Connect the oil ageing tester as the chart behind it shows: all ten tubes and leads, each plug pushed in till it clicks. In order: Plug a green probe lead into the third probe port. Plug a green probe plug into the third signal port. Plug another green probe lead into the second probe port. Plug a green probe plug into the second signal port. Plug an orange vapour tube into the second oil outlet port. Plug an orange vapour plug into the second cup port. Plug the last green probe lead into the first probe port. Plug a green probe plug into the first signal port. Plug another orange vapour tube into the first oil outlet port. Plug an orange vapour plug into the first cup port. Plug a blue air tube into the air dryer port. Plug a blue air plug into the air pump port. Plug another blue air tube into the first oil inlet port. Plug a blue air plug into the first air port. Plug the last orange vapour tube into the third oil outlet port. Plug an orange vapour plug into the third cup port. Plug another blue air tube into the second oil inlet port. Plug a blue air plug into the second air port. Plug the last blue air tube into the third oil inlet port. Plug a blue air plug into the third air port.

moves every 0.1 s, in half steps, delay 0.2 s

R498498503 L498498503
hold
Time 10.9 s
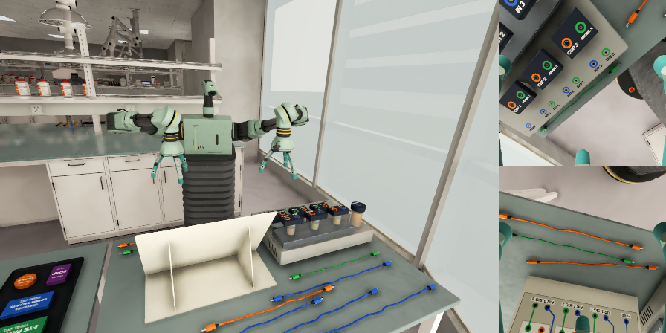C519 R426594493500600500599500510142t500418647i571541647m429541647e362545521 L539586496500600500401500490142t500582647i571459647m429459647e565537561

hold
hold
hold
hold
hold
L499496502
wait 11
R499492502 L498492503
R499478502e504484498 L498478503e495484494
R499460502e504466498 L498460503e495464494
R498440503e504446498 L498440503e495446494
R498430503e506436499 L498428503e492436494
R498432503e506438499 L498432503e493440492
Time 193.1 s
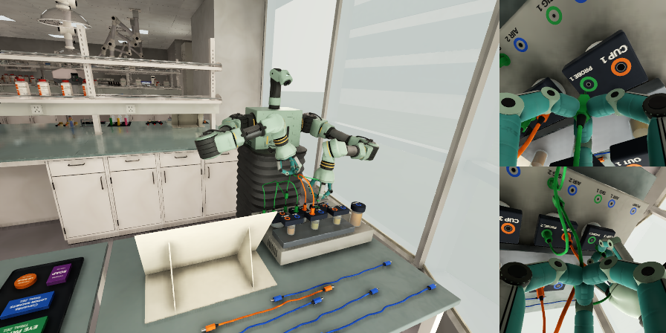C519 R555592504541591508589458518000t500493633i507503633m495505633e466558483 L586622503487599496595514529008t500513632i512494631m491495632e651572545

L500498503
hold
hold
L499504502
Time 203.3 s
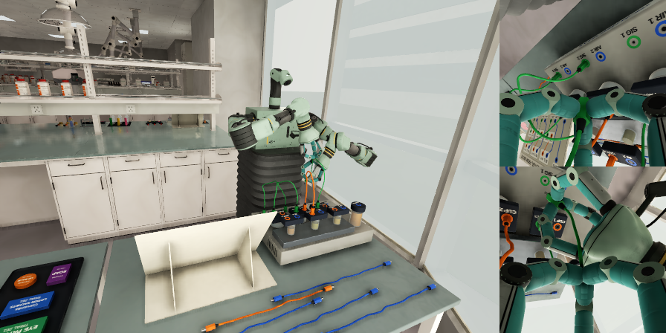C519 R581577517542590508589457518000t500493633i507503633m495505633e499546480 L575608523445582486579557525008t500512631i511494631m490494631e662587565

Rt500484500i514509500m484507500
Rt500483501i515510502m483508501
Rt500491501i509505502m490505502
Rt500497500m497502501
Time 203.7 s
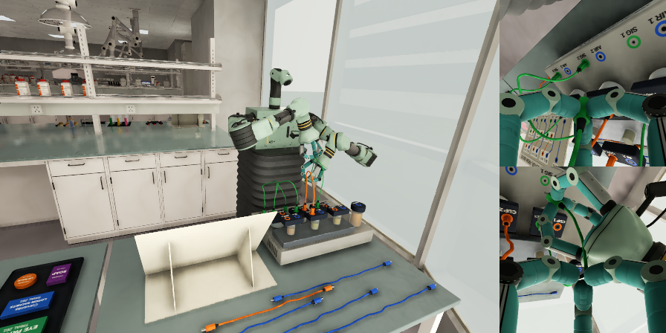C519 R581577517542590508589457518020t500481633i515509631m485509632e499546480 L575608523445582486579557525008t500512632i511495631m490494631e662587565

hold
Rt500501500
hold
hold
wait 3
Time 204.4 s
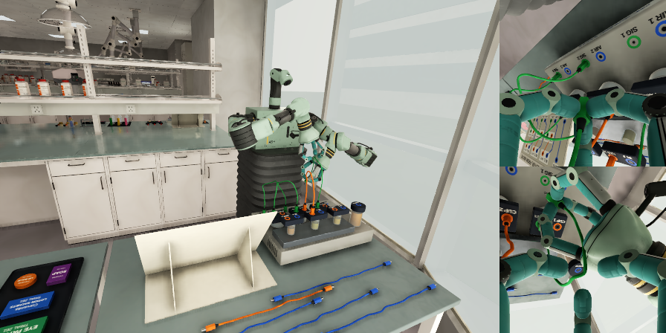C519 R581577517542590508589457518032t500476633i521512632m479512633e499546480 L575608523445582486579557525008t500512632i511495631m490494631e662587566

R495496504
R489494501
R478490499
R464486495
R455486493500500507500 Lt500490492i486505490m514507490
R450488492497498513500
R450492492496496525500
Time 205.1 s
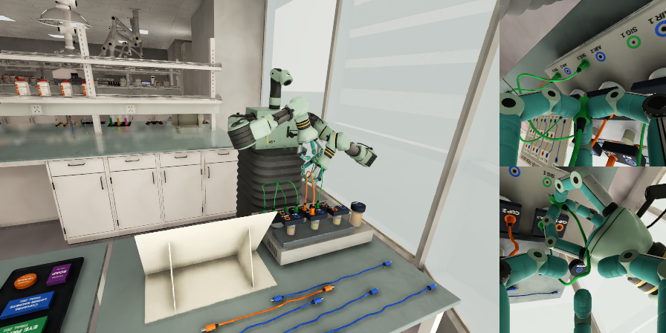C519 R577575516542591508589458518032t500476633i521512632m479512633e495546480 L575608523445582486579557525008t500512632i511495631m490494631e662587566

R455496493492496534500
R458500493491496541500
R461500495490494543500
R465502496492494540500
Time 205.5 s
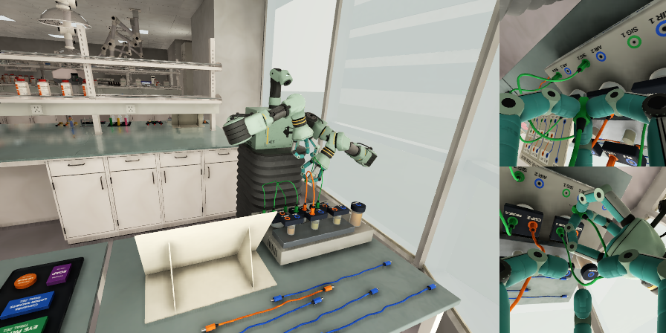C519 R570575515529595506593470521032t500476633i521512632m479512633e494538481 L575608523445582486579557525008t500512632i511494631m490494631e662587566

R472500496492496530500
R481500498495498519500
hold
hold
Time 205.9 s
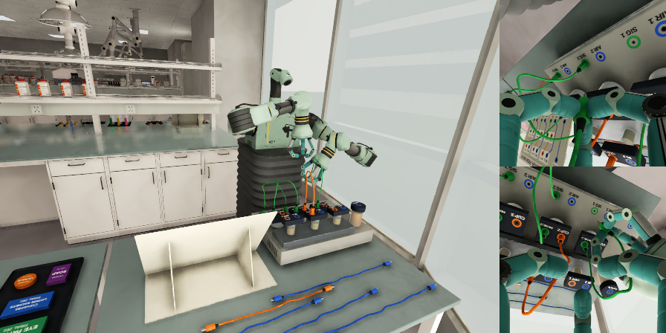C519 R564575513508600502597491525032t500476633i521512632m479512633e497530483 L576608523445582486579557525008t500512632i511494631m490494631e662587566

hold
hold
R484494498500498500500t500503500i497499500m502499500
R467490490500494500500t500504498i495497497m506497497
R436484478500488497500t500502500i498499500m502499500 L500502503499500494500
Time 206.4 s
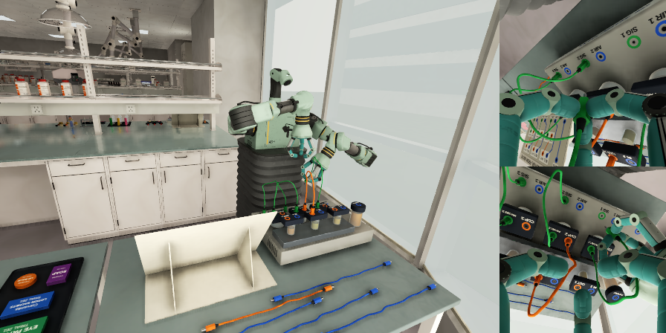C519 R563576513507600502597493525032t500476633i521512632m479512633e497530483 L575608523445582486579557525008t500512632i511494631m490494631e662587566

R410482466500482497500t500504498i494497497m506496496 L502506504501500488500
R395488460500474497500t500498500i501501501m499500500 L505518506503498477500
R390500459498468499500t500499501i501500501m498501501 L508526506503498467500i486505491m514506491
R398514459498460499500m497502502 L511536509505498458500
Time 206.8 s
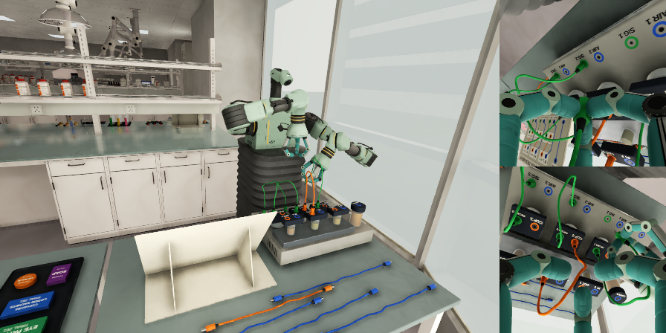C519 R552573509508600502594492533021t500480631i516509631m485509630e483529483 L576609523449585486581553525008t500512632i511494631m490494631e661586564

R404524461497454500500 L515540509505498454500
R411530462496452502500 L517542511505498454500
R412532463496450502500 L518546509504498455500
R412532463496450502500 L517556511504500462500
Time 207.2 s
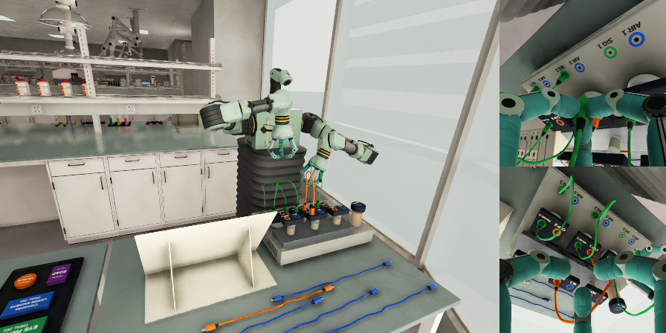C519 R537576502508600503585492551026t500479633i518510632m482510632e464532486 L579615524467594488590535527008t500512631i511494631m490494631e659580556

R412534463496450502500 L512568507502500471500
R412534463496450502500 L498574503501500483500
R414534461496450502500 L485570496
R415532463496450502500 L476554495
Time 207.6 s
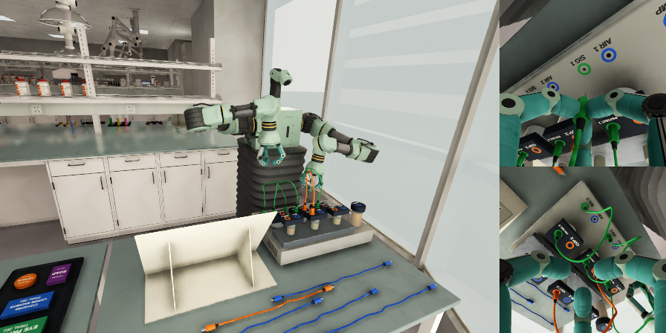C519 R521582495506600503566494575026t500479633i518510632m482510632e449535491 L582627525488599490595514528008t500512631i511494631m490494631e655579551

R414532461495450504500 L478534493
R412532463493450502500 L485518496500500500500
R412532463496450502500
R414532464496450502500
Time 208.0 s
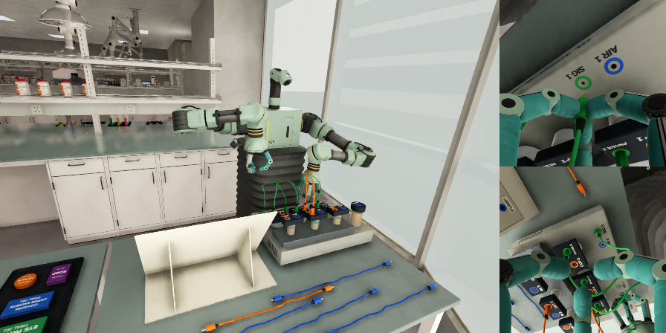C519 R509587489505600502546496589026t500479633i518510632m482510632e436538498 L578634524489599490595513528008t500512631i511494631m490494631e651584550

R414534464498450503500 L500498503
R415534463496450502500
R415534463498450503500
R415532463498450503500 Lt500490491i485504491
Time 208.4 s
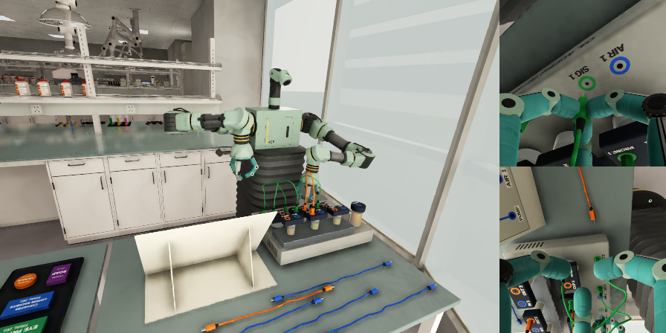C519 R495593483504600502520497598026t500479633i518510632m482510632e426541506 L578634524489599490595513528008t500512631i511494631m490494631e651584550

R414532464498448503500
R412532463496448502500
R412532463496450502500
R412532463498450503500
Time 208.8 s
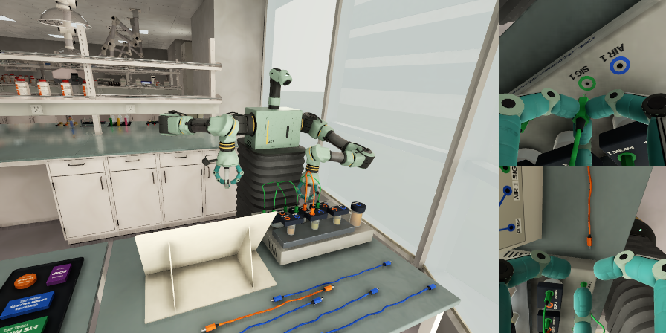C519 R479600475502600502488499599026t500479633i518510632m482510632e419545513 L578634524489599490595513528008t500511630i511493632m490493632e651584550

R415534463498450503500 Lt500491493m514508489
R418542465498454503500
R423554466498460503500
R428574470499472502500
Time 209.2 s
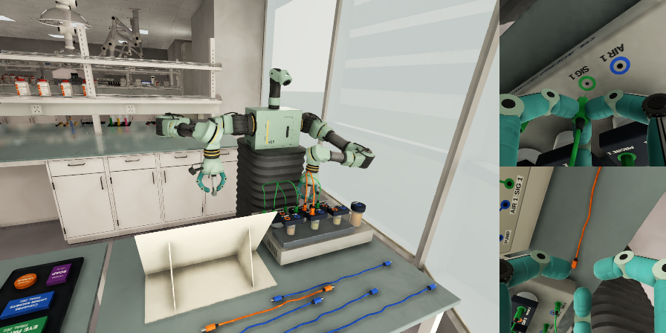C519 R467605470501600501465499594026t500479633i518510632m482510632e415547518 L578634524489599490595513528008t500511630i511493632m490493632e651584550

R435594473
R440612476
R443620476497498500500
R446620479e509520485
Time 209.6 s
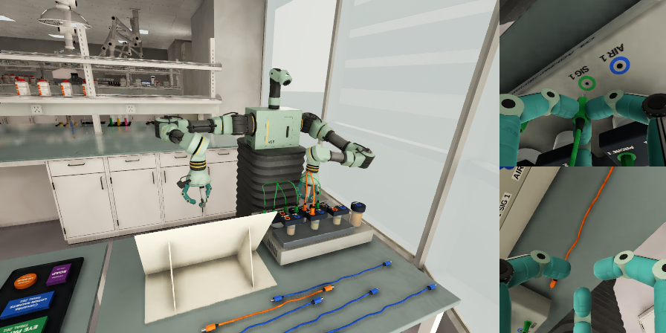C519 R456617464500600501451499587026t500479633i518510632m482510632e413551520 L578634524489599490595513528008t500511630i511493632m490493632e651584550

R450614479 Lt500492494i485505490
R459592484
R470566490
R484536495
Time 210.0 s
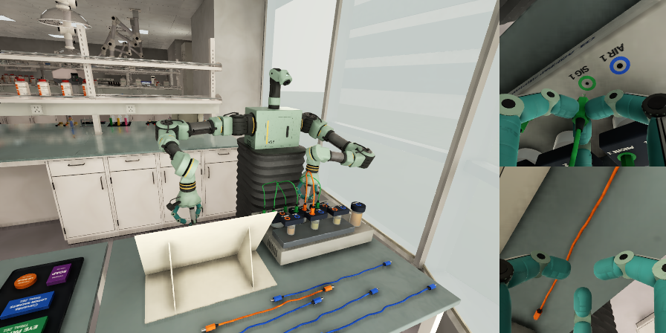C519 R447637460500600501450500587026t500479633i518510632m482510632e415554518 L578634523489599490595513528008t500511630i510493632m490493632e651584550

hold
hold
hold
hold
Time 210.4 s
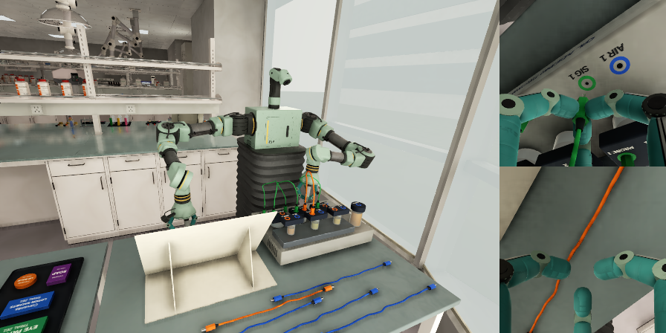C519 R444644459500600500450500587026t500479633i518510632m482510632e416556517 L578634524489599490595513528008t500511630i510493632m489493632e651584550

hold
hold
R505496504 L503498502m515507488
R505494504
L505498504
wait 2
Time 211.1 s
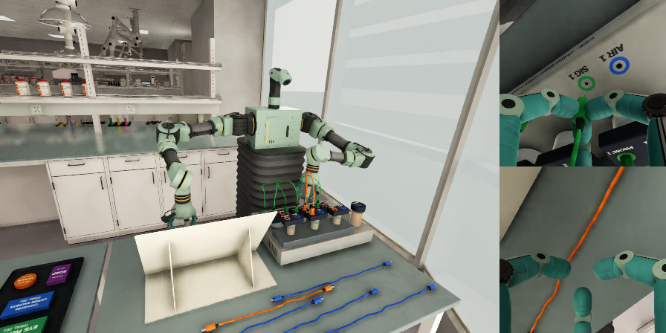C519 R444644459500600500450500587026t500479633i518510632m482510632e416555517 L578634524489599490595513528008t500511630i511493632m490493632e651584550

hold
R500508503 L500504503504500501500
R500522503 L500510503510500503500t500493495i484505489
R500546503 L502514501512500501500
R500564503 L502516501
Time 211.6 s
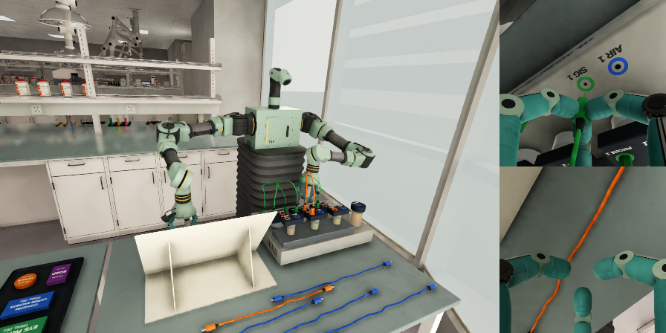C519 R444645459500600500451500587026t500479633i518510632m482510632e416556517 L578635524489599492595513528008t500511630i510493632m490493632e651584551

R500574503 L502514501
R500572503500502500500 L500514503
R500558503 L502512504
R500544503 L502512504
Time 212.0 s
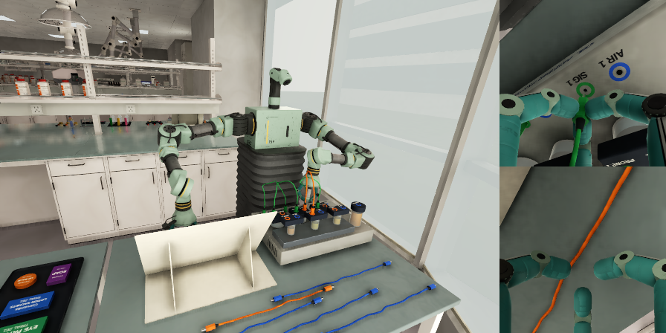C519 R444655459500600500450500587026t500479633i518510632m482510632e419560514 L578638524489599496595512529008t500511630i510493632m490493632e651586551

R500528503 L502510504
R500516503 L500510503
L500506503
Li483506488m516508487
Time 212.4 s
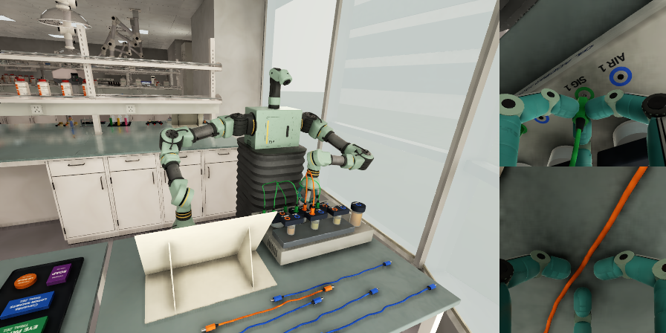C519 R444662459500600500451500587026t500479632i518510632m482510632e421562512 L578640524489599495595512528008t500511630i510493631m490493632e651587552

Lt500491494i481507485m518509484
Ri500501501 Lt500489493i480508483m520510482
Rm500500501 Li479509482m521511481
Ri501501501
Rt500505501i496498501m504498501 L500506503
